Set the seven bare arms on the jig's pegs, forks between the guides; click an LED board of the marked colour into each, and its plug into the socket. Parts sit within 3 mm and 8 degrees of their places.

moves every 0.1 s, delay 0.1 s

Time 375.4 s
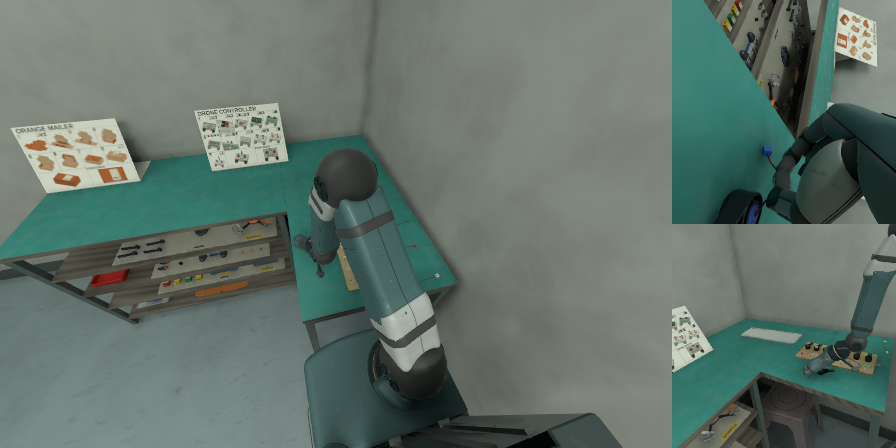C549 R473680383519573565405498530000t517540607i519550608m506544568e504555321 E486549

hold
hold
hold
Ri501497498
Rt500498499i499504500m500500502
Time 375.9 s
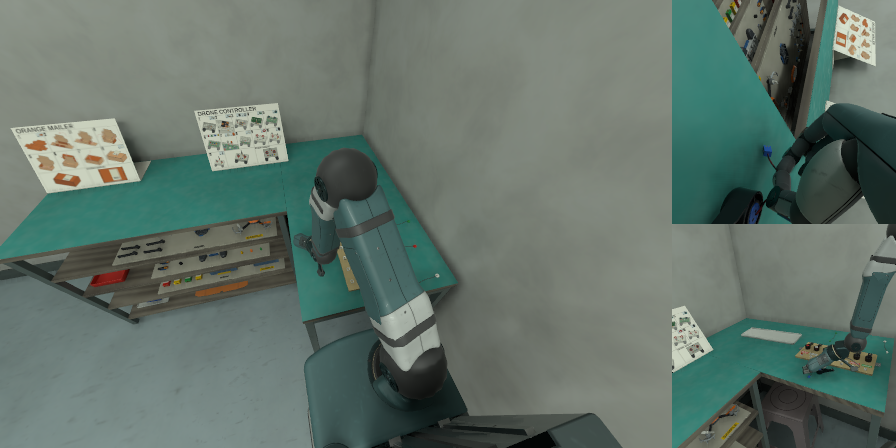C549 R473680384519572566405498530000t517540607i519550608m506544568e504556322 E486549

Rt500489499i498514500
Rt499486499i497518500m500500502
Rt500486501i498515500m500500502
Rm500500502
Rt500496500m500499504
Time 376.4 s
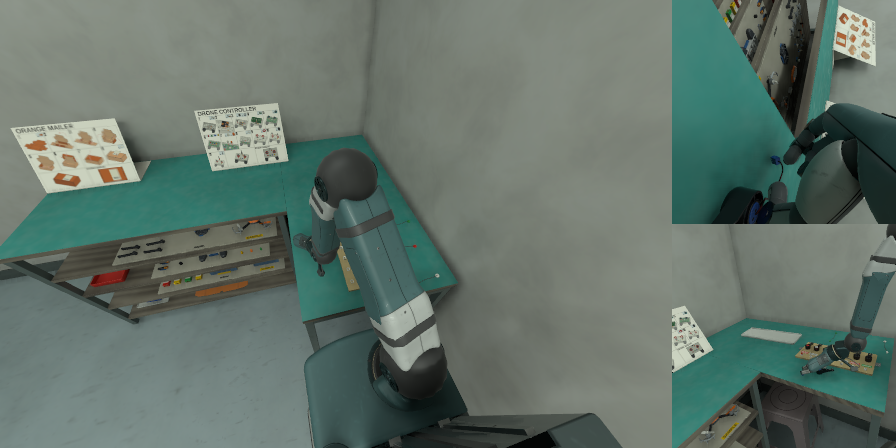C549 R473680384519572566405498530016t517525607i517569608m506544571e504556322 E486549

hold
hold
hold
R500494500
R501487500499501501500
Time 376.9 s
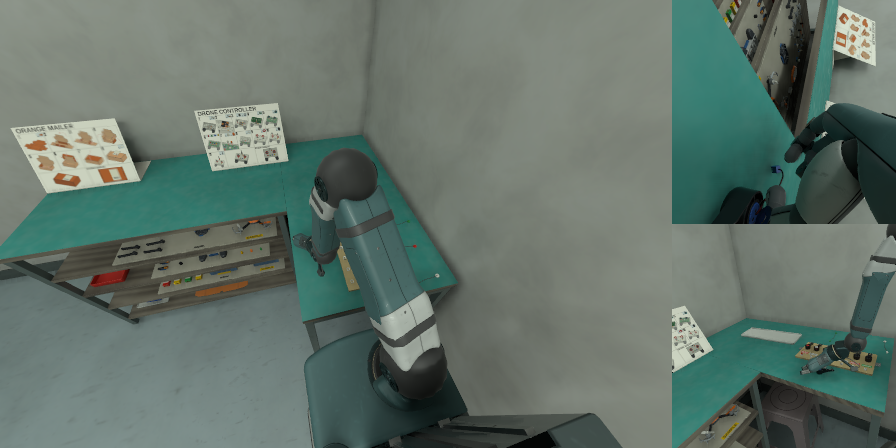C549 R473680384519572566405498530017t517524606i517570608m506543574e505555321 E486549

R503480499496505505500
R505477499491511510500
R509479499485519516500
R512483497481525521500
R513486496479529524500
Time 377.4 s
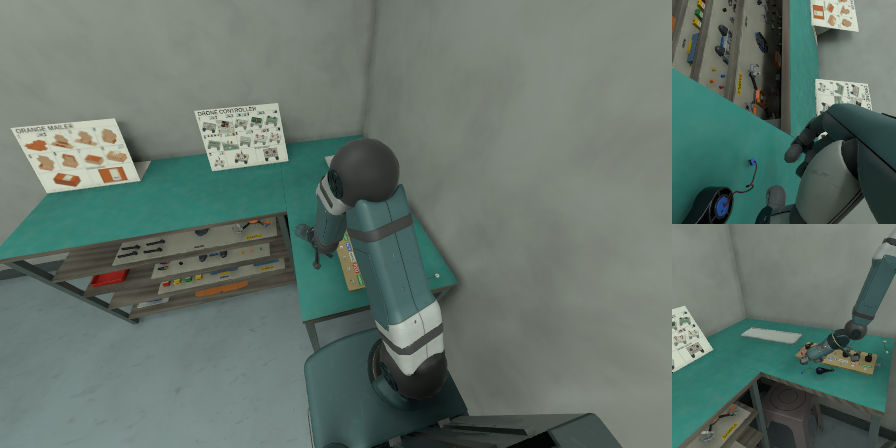C549 R476671383517585550414488550017t517524606i517570608m506543574e510548315 E486549

R514488496479531524500
R514489497480532524500
R515489496481532523500
R515489496482532522500
R514490496483531520500
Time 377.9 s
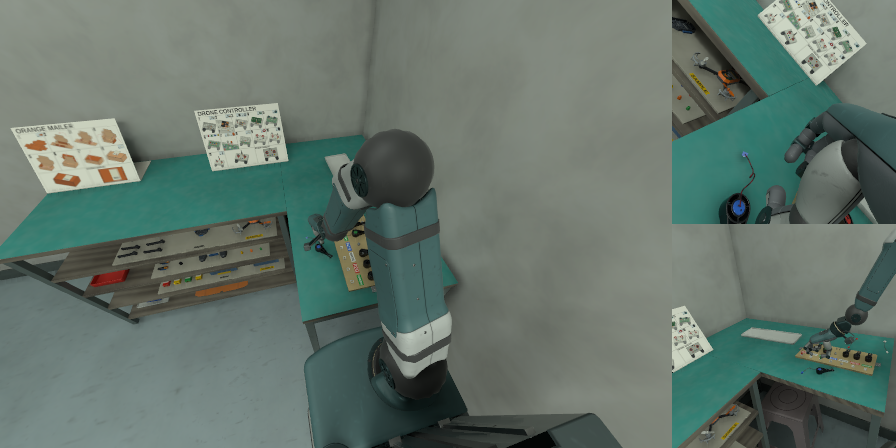C549 R482665379493599511462487592017t517524606i517570608m506543574e518542308 E486549

R511493496487525516500
R509495497491519511500
R505497499496510506500
R502499500
R501500500500500500500
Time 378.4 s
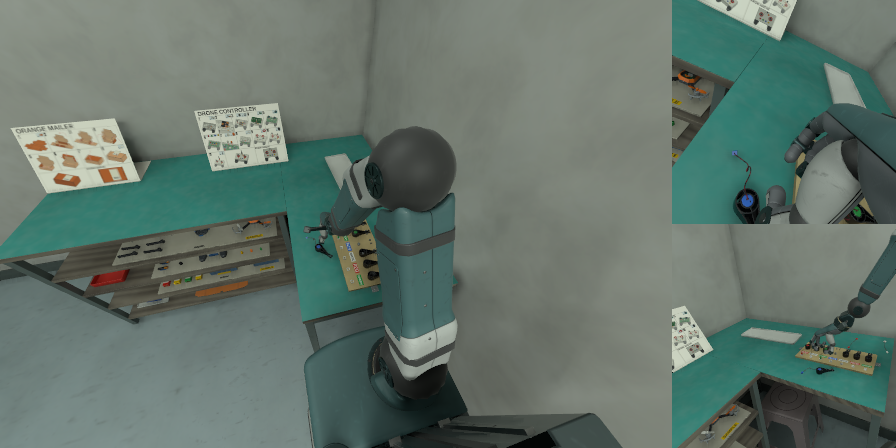C549 R485662377473596499497500600017t517524606i517570608m506543574e522539304 E486549

hold
R500500500
Rt501498504i499503506
Rt501489514i498514515
Rt500475517i498528516
Rt499468512i500531509
hold
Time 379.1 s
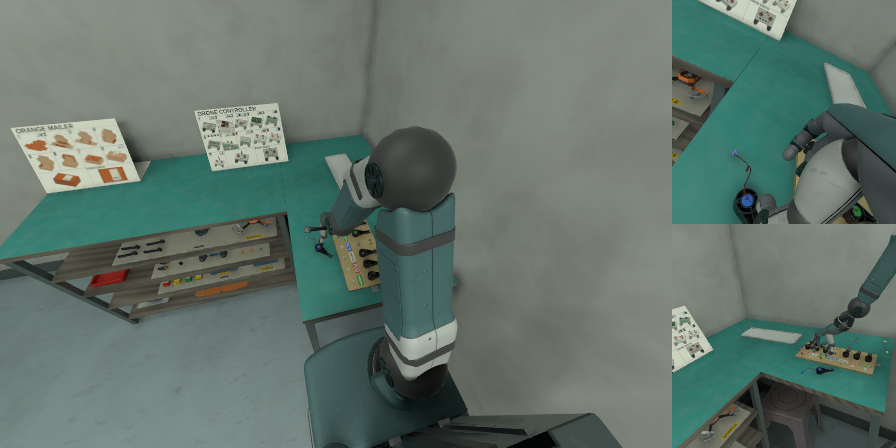C549 R485662377473596499497500600044t518508622i514591625m506543574e522539304 E486549

Rt498487500
Rt498495499
hold
hold
R501500500501506505500t500509501i499490501
R501501499501511510500t500516501i499487501
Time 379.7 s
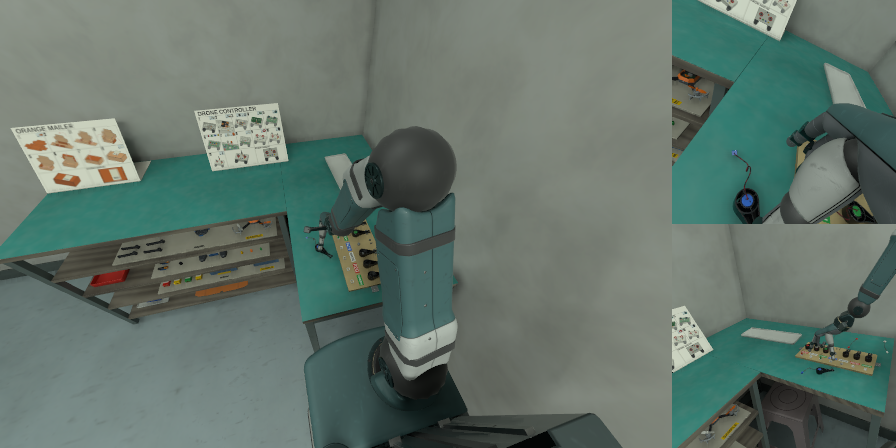C549 R485662377472596500498500600070t515489623i516604624m506543574e522539304 E486549

R501501498502515514500i500488501
R502501499503516517500t500511500i500489500
R502501499503515516500t500512500i500489500
R501502499502511513500t500514500i500490500
R501501499501506507500t500512500i500489500
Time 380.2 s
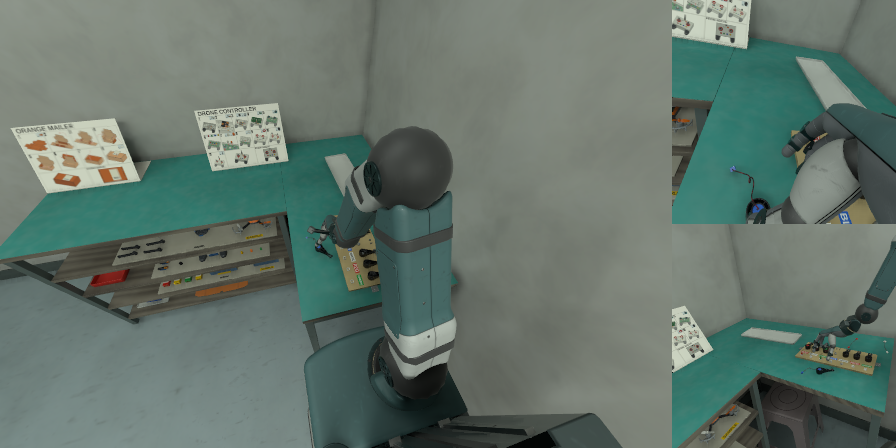C549 R485662377451587512522499598042t515507624i515585626m506543574e522540306 E486549

R500500500500502503500t500503500i500496500
Rt501517497i502481497m500500498
R500500500500500500500t500502500i500496500m500501500
Rt500499500
Rt500495501m500500501
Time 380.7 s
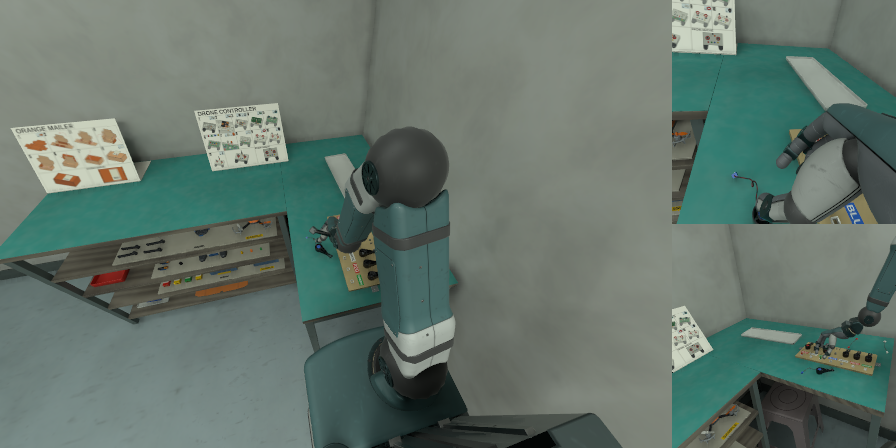C549 R485662377446583515527500596015t515525623i516568624m507543573e521540307 E486549

hold
R500504500
R498515500
R496527499500499500500
R495534499
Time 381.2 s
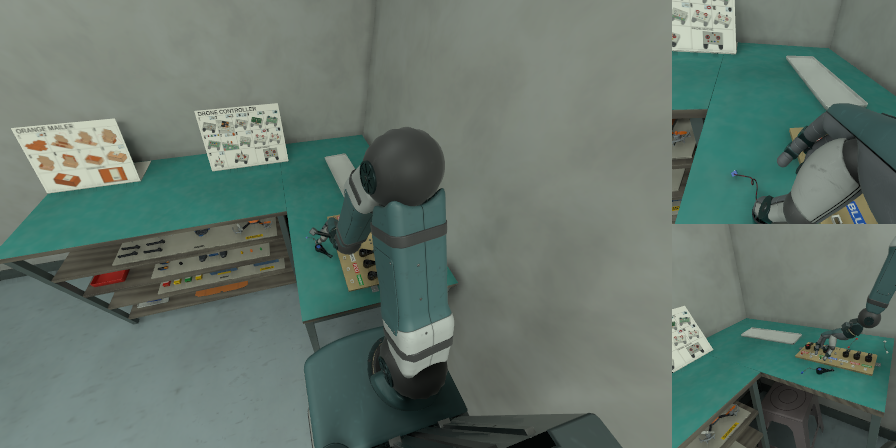C549 R485666377446583515527500596023t515520624i515573626m507543574e519544313 E486549

R496534499500499500500
R498529499
R500521500
R501510500
R501503500
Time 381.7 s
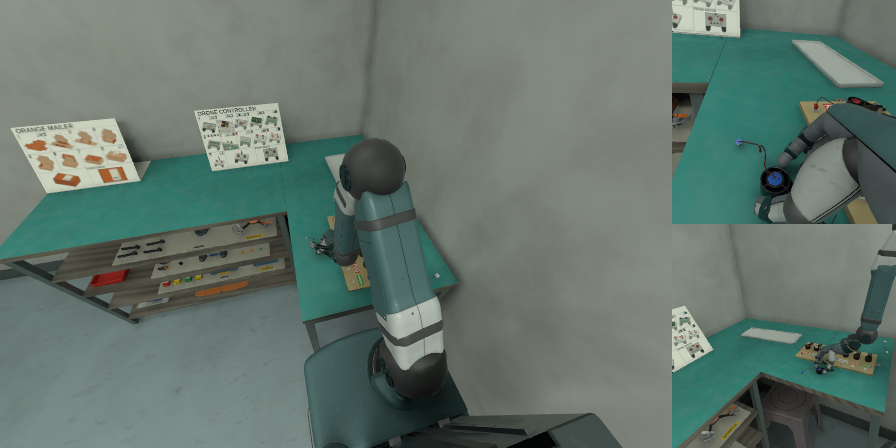C549 R483681377446583514526500597023t515520624i515573626m507543574e514553323 E486549

hold
R500500500
Rt500506500i500494500
hold
Ri500493500
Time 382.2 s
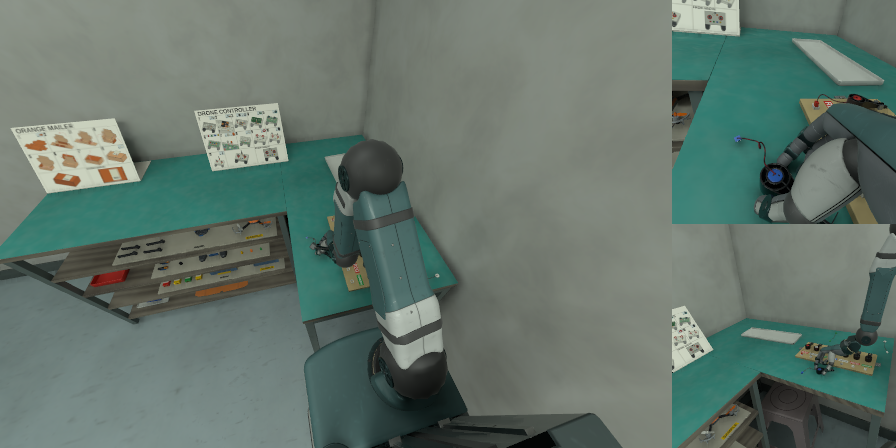C549 R483681377446583514526500597019t515522624i515570626m507543574e514553324 E486549

Rt500504500i500493500
Rt500501500i500496499
Rt500505499i501494498m500500498
Rm500500497
Rt500508499i501494499
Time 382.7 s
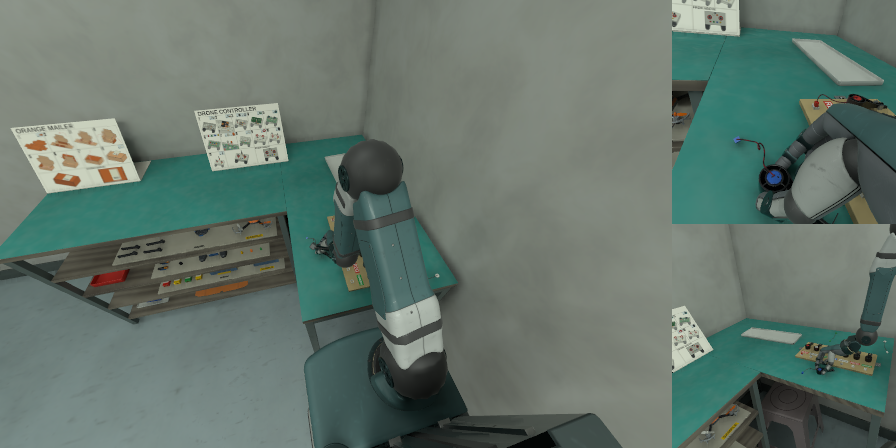C549 R483681377446583514526500597015t515525625i515566625m507544573e514553324 E486549

Rm500500497
Rm500500497
hold
R500500500500499499500i501493498m500500497
R498500500499495494500
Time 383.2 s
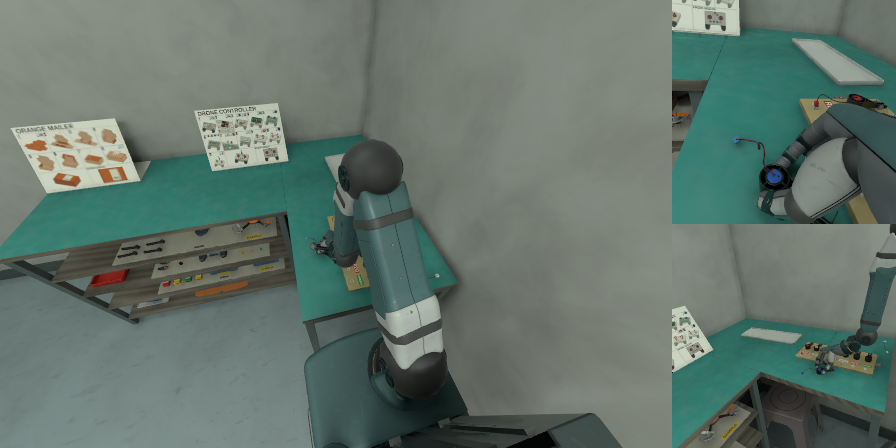C549 R483681377446583514525500597014t515526625i515566626m507544569e514553324 E486549

R497499501498490489500
R495499501498486485500
R494499501498482482500
R494499501499479481500
R494499500500478481500
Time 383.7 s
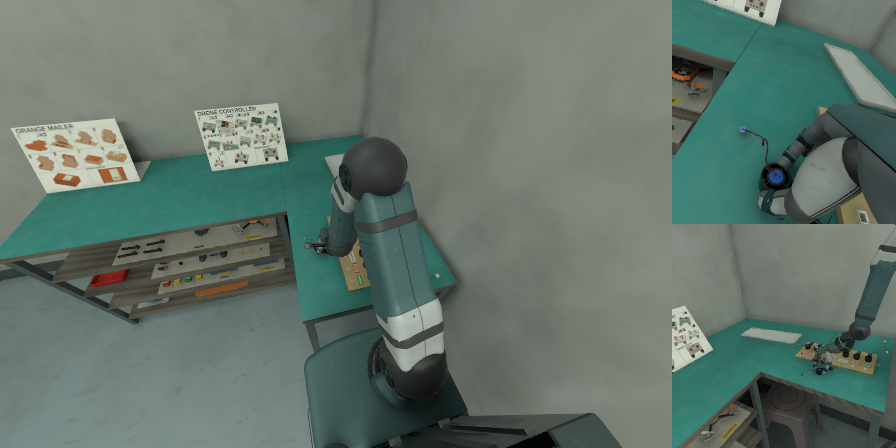C549 R482681377469595500498499600014t515526625i515566626m507544567e514550319 E486549

R493500500501477482500
R493500499503477483500
R493500498505476484500
R494500498506476485500
R494501498507477486500
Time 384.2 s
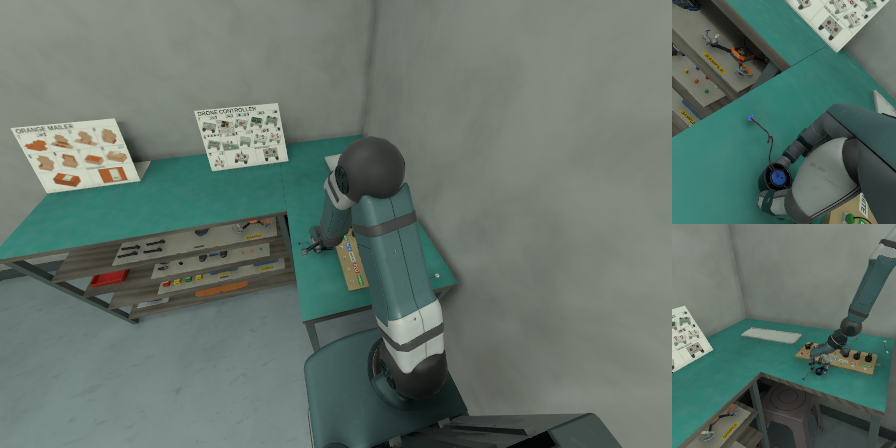C549 R480681376500600501456499590014t515526625i515566626m507544567e512549317 E486549

R494501497507478487500
R495501497506482490500
R497501498505488493500t502506499m500501499
R498501499503494497500
hold
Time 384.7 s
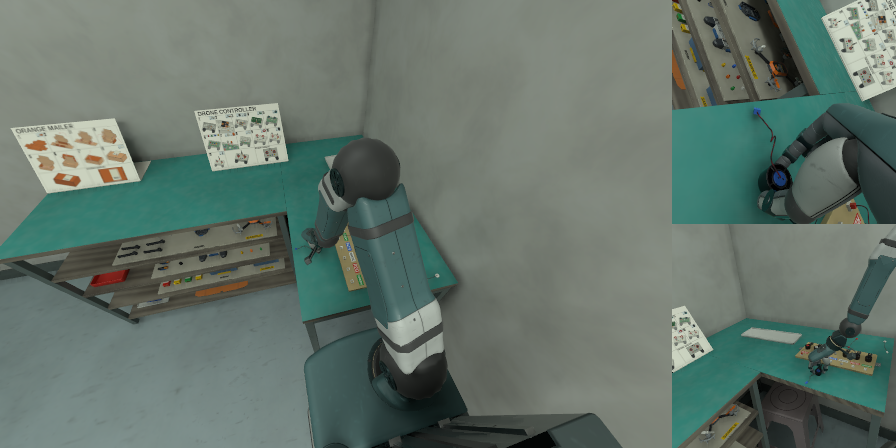C549 R479681376514598513433500574014t515526625i515566626m507544567e511549317 E486549

hold
hold
hold
Rt501505499i500495499
Rt500502500i500498500
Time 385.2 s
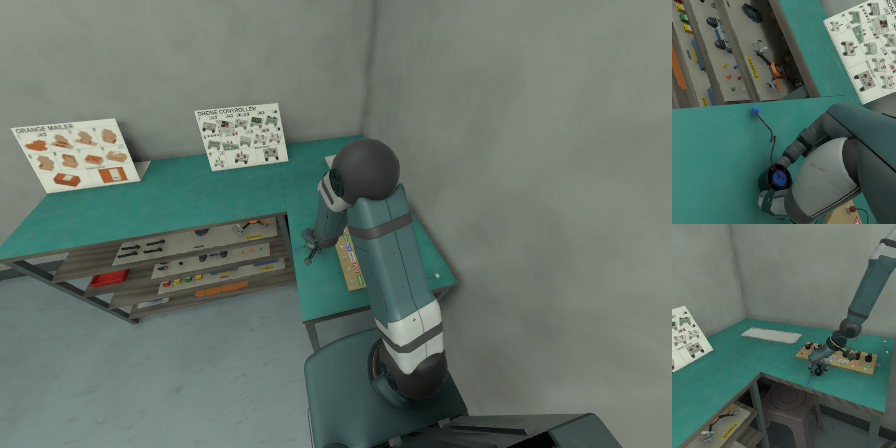C549 R478681376514598513433500574014t515526625i515566625m507545566e511549317 E486549

Rt500499500i500501500
Rt500497500i500503500
Rt500495500i500505500
Rt500494500i500506500m500499503
Rt500497500m500499505
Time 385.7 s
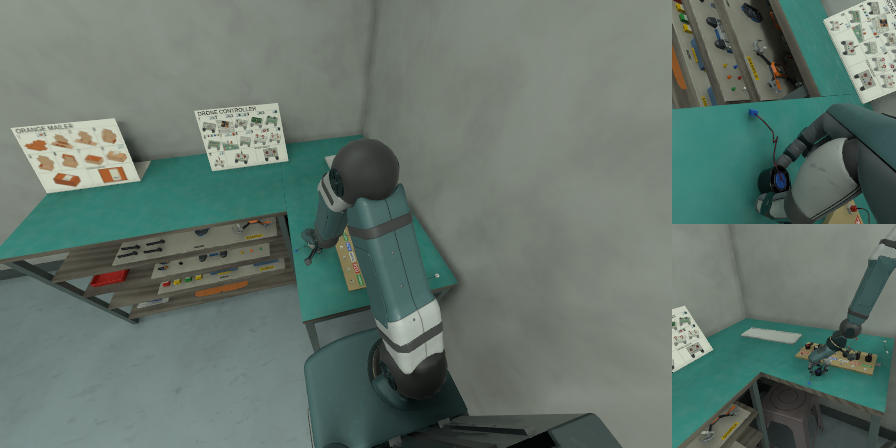C549 R478681376514598513433500574021t515521625i515571626m507544567e511549317 E486549

Ri500502500m500500506
Rm499500505
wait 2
Rm500500501
hold
R501500500498505503500
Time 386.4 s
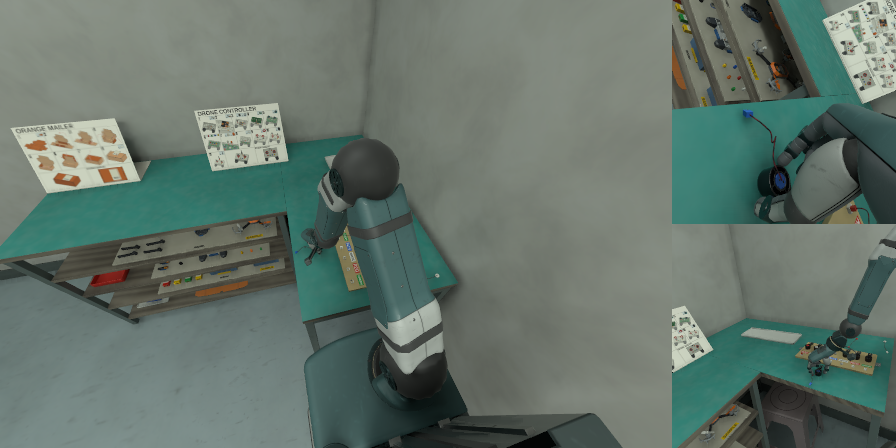C549 R478681376514598513433500574023t514520625i515574626m506543574e511549317 E486549

R502500501496510506500
R502500501495511506500
R502500501496510506500
R502500501497509505500
R502500501497509505500
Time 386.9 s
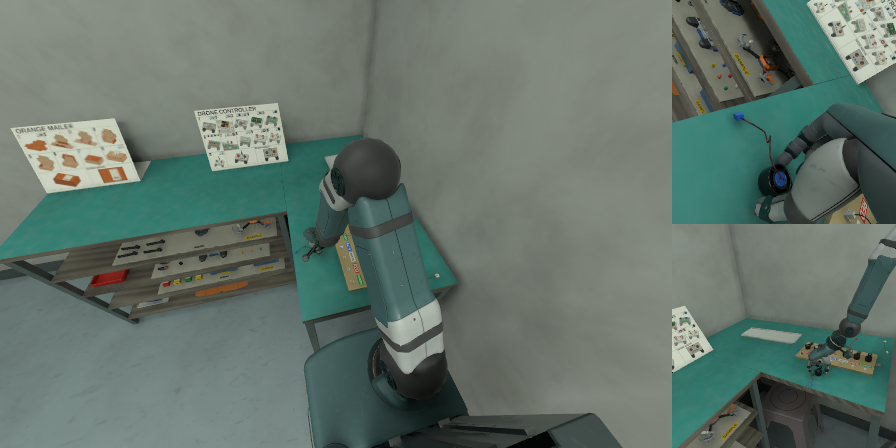C549 R479681376507600505445499583023t515520625i515574626m506543574e511549317 E486549

R502499501496510506500
R502499501496512507500
R502500501497508505500
R501500500499503502500
R500500500
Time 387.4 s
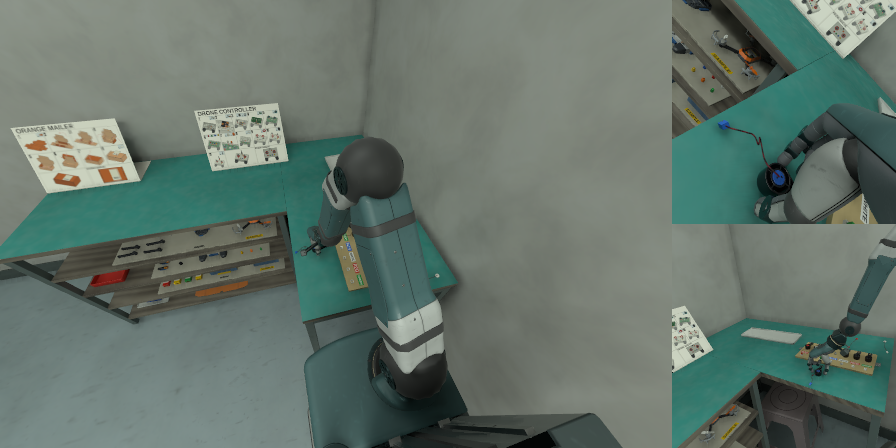C549 R479681376497600499460500592023t515520625i515574626m506543574e512549318 E486549

hold
Rt501507500i500494500
hold
Rt500507500i500493500
Rt500506499i500493499
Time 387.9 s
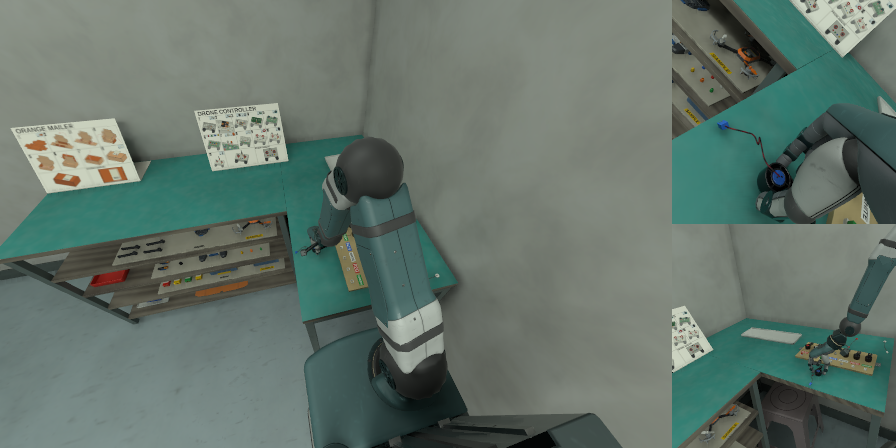C549 R479681376497600499460500592015t515526625i515569626m506543574e512549318 E486549

Rt500502499i500497499
Rt501506498i501493498m500500498
Rm500500497
Ri501494499
Rm500500497
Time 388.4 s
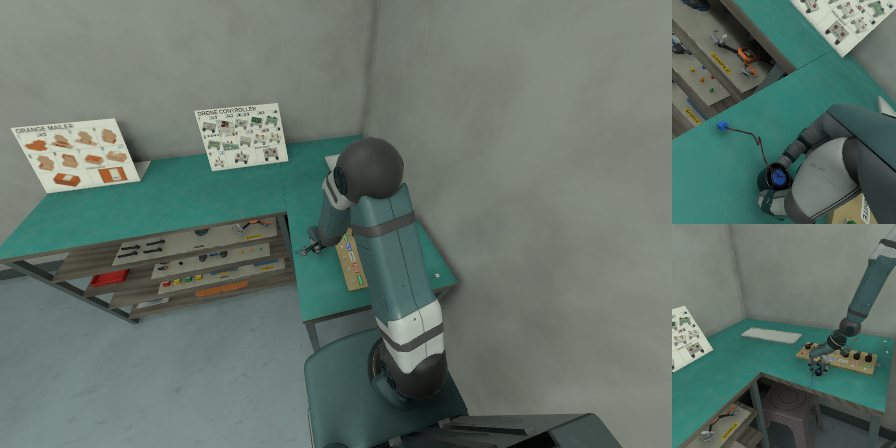C549 R479681376497600499460500592014t515526624i515567625m506544572e512549318 E486549

hold
Rm500500497
R500499500
R500490500m500500497
R502479500
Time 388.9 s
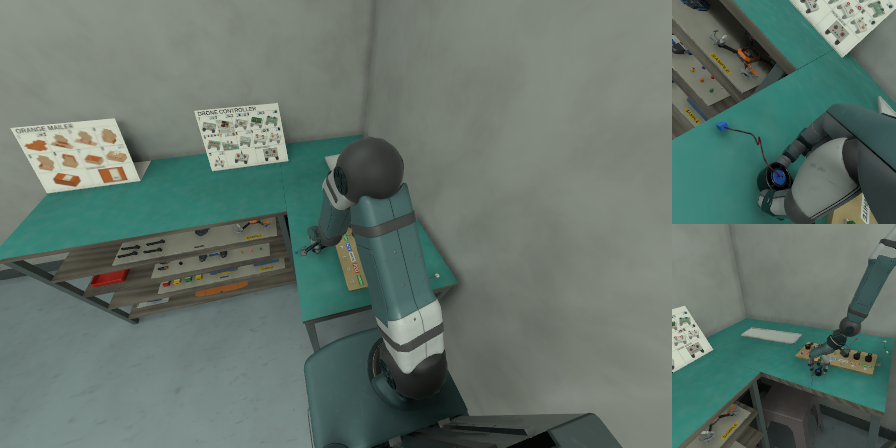C549 R479680376497600499460500592014t515526624i516567626m506544568e512549317 E486549

R511470502500501499500
R523468506501503498500
R538478510501505497500
R550491511501506496500
R557499510501507495500
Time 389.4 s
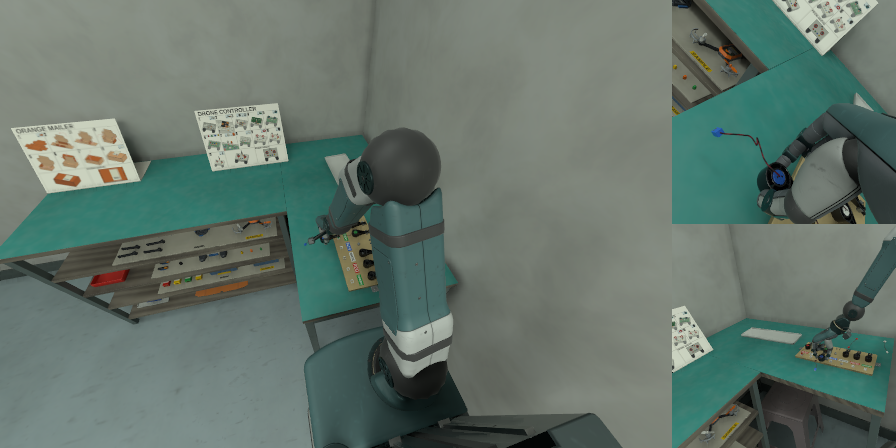C549 R493668380501600500466500594014t515526624i516567626m506544567e522541308 E486549

R560500508502507495500
R559501504501507495500
R555502501501507495500
R539510500
R521518500500502498500
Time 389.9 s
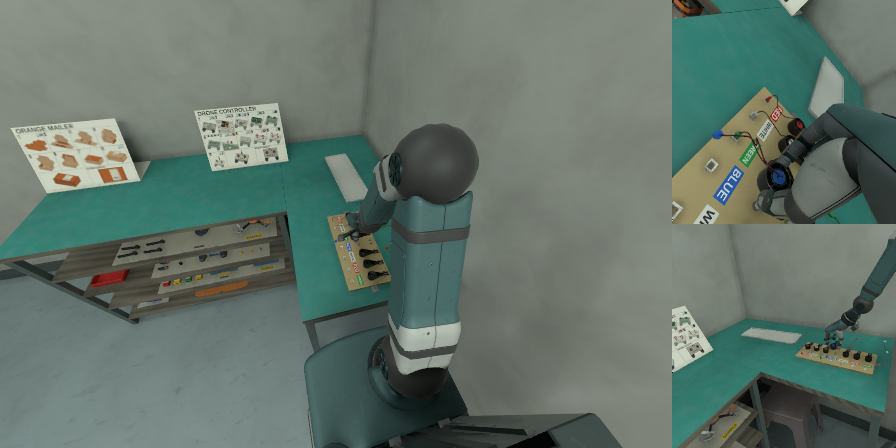C549 R519668382508600502477500597014t515526624i516567626m506544567e530540308 E486549

R508515500500501499500
R503506500
hold
hold
hold
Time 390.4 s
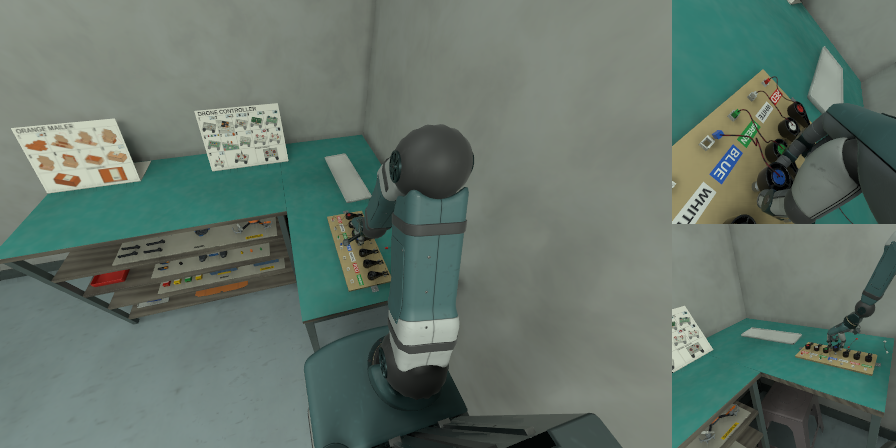C549 R522673382509600502478500598014t515526624i516567626m506544567e531542313 E486549

hold
hold
hold
R500505501501500500500
R500509500
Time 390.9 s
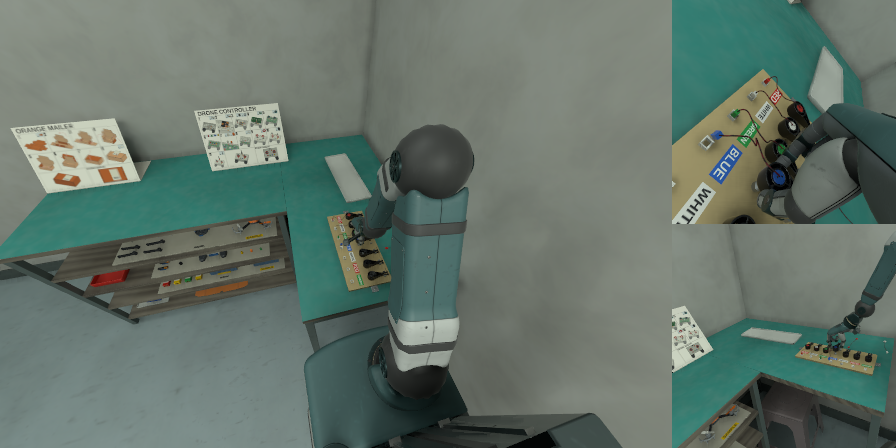C549 R522673382509600503478500598014t515526624i516567626m506544567e531543313 E486549

R500510500501500500500
R500508500
R501508500
R501507500
R501504500
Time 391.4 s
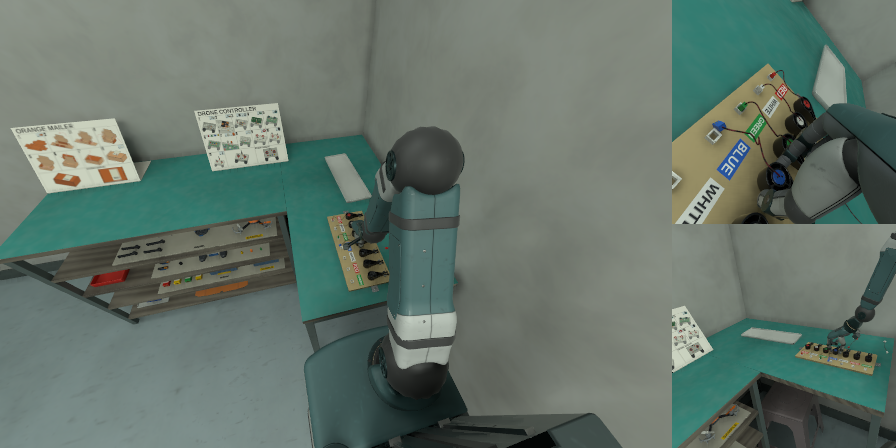C549 R522678382509600503478499598014t515526624i516567626m506544567e531545317 E486549

hold
hold
Rt500504499i500496499
Rt500501500i500498500
Rt500499500i500501500
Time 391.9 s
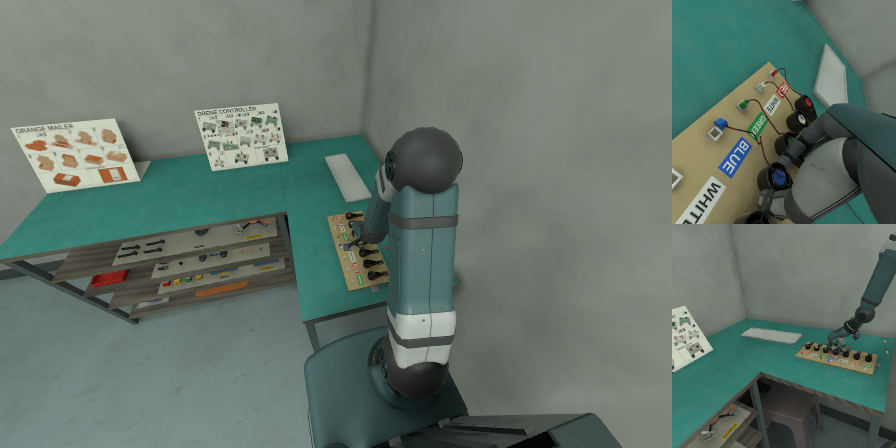C549 R522678382509600503478499598014t515526624i515567626m506544567e531545318 E486549

Rt500497500i500503500
Rt500497500i500503500
hold
Rm500500503
hold
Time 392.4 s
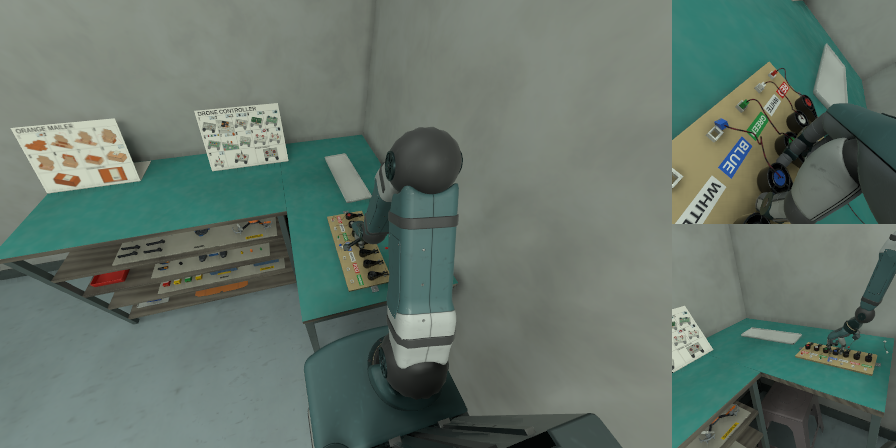C549 R522678382509600503478499598018t515523624i515571626m506544567e531545318 E486549

Rm500500503
hold
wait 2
R500499500t500499500
R500492500
R500485500m500500501
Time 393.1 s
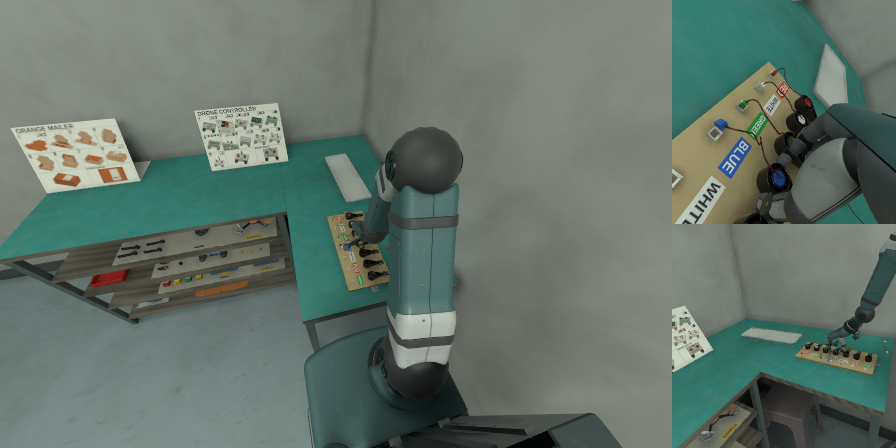C549 R522678382509600503478499598019t515523624i515571626m506543570e531545318 E486549

R500481500m500500502
R500482500m500500502
R500489500m500500502
R500496500m500500502
Rm500500502
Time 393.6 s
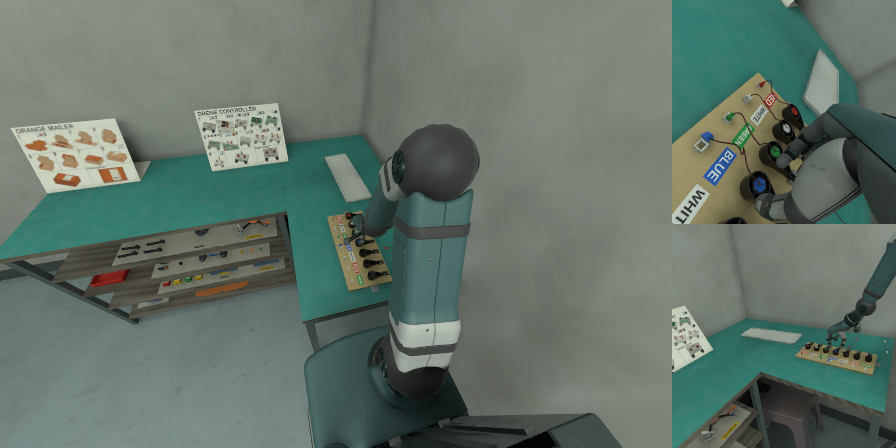C549 R522670382509600503478499598019t515523624i515571626m506543573e531541311 E486549

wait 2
Rt500496501i500505501
Rt500486502i499516501
Rt500474501i500527500m500500501
Rt500471498i500528497
Rt500478496i501519496
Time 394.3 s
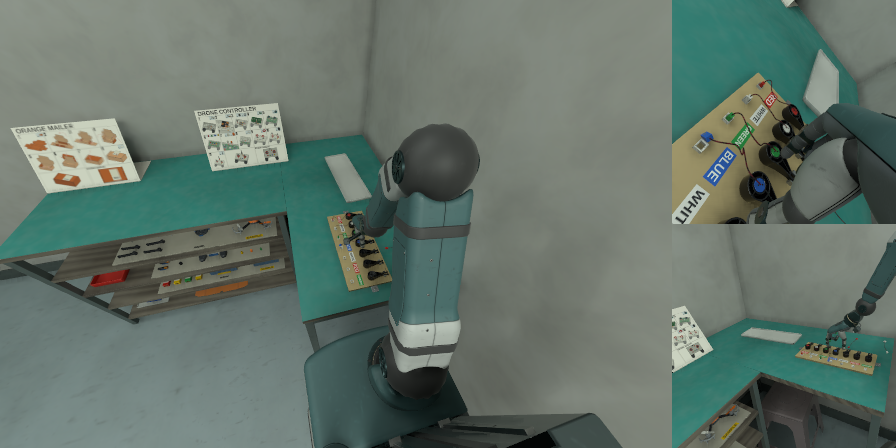C549 R522671382509600503478499598055t515499626i515597626m506543574e531541311 E486549

Rt500488497
hold
hold
hold
R486500499500499502500t500514501i499491500
R473501497500498504500t500512501i499489500
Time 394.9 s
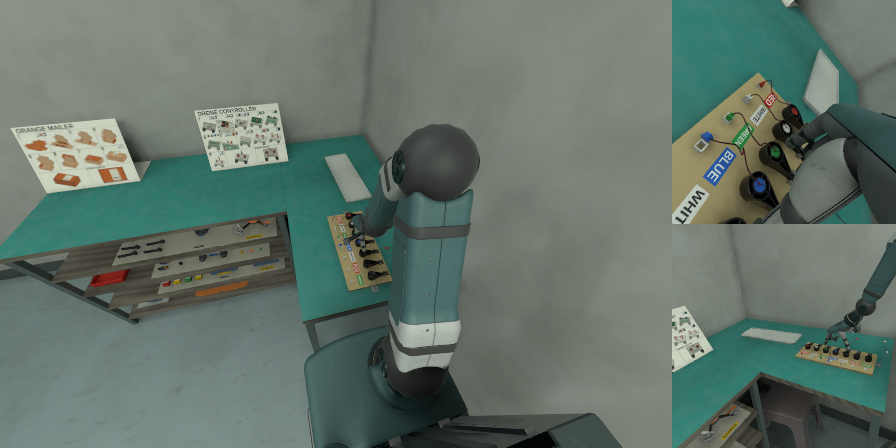C549 R522671382509600503478499598069t515488623i516601625m506543574e531541311 E486549

R467501496500498504500t500513500
R469501496500498504500t500509496i500490490
R480501497500498503500t500512489i501488483
Rt501513484i502489484
R497500499t501510486i502491490
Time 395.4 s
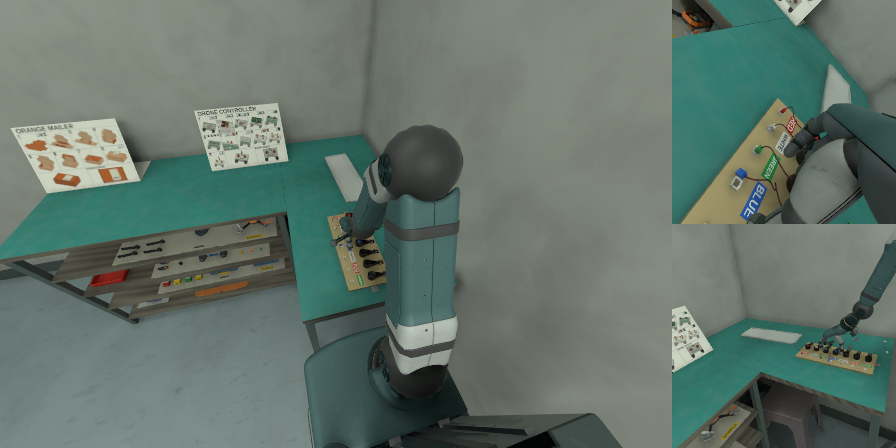C549 R509671380503600504475497597040t515507621i515582617m506543574e527541311 E486549

Rt501511491i501490497
Rt501510497i501488500
Rt501512499i501489500
Ri501495500
Ri501496500
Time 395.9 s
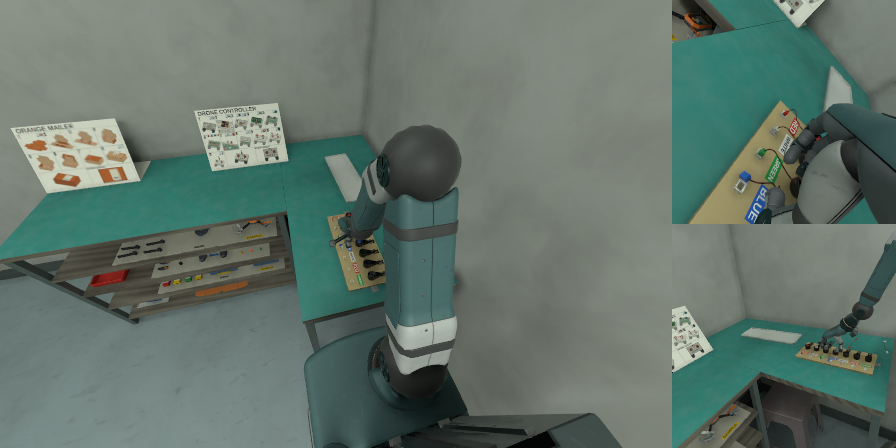C549 R508671380503600503475497597013t517526607i517565608m506543574e526541311 E486549

Rt500504500i500498500
Rt500498499i501495498m500500499
Rt501507496i502488494m500500497
Rt501502500i499500500m500501500
R499506501499504503500t500506498i500497499m500500499
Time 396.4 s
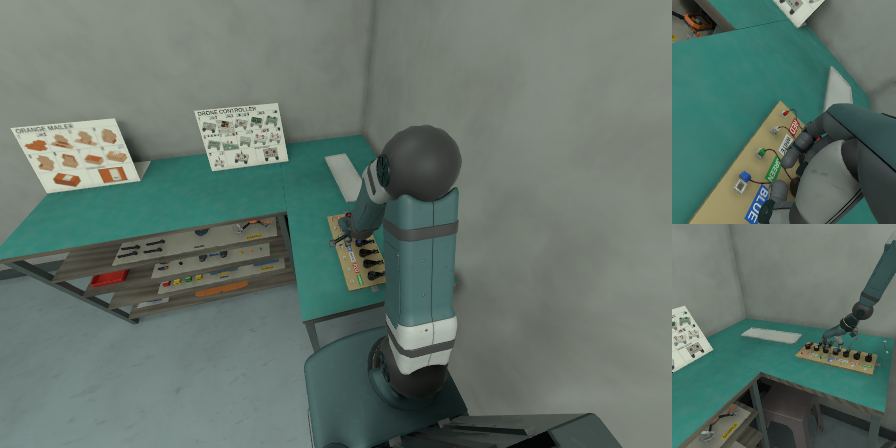C549 R508671380503600503475497597002t518532605i519556605m506543573e526541311 E486549

R497514501499510508500t500498502i499507503m500500502
R495520501499513511500
R494523500498514511500i499504502
R496520500499510508500
R498515500500504504500
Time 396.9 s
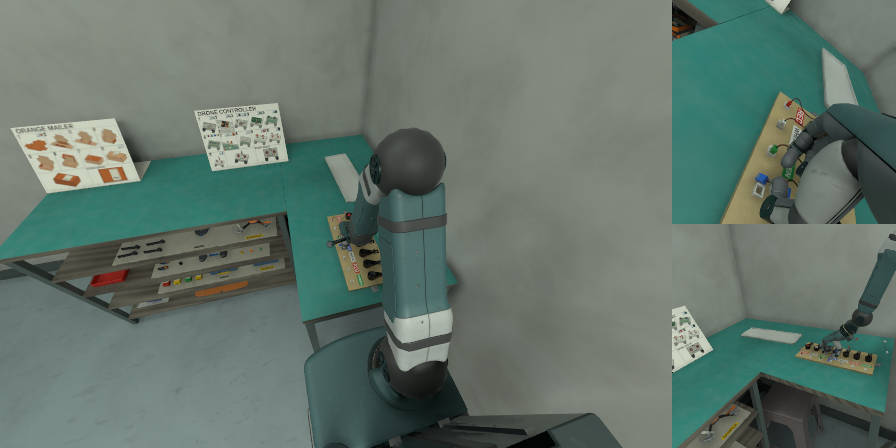C549 R506680380488599501493498600005t518532606i518562608m506543574e524547320 E486549

R499509500500501501500
R500504500
hold
hold
hold
